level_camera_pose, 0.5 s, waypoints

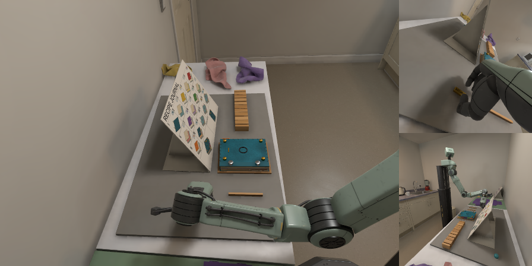R -71 785 485, 1 100 3, 17 -3 98, 13, tips 23 34 129, 23 79 131, 8 52 90, -13 48 79. Base. Camera 817, -6 67 74, 100 8 0
R482696371501600503517497598013t500500500i500500500m500500500r500500500 B500500500

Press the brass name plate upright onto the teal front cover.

R481701371501600502518497598013r500500499
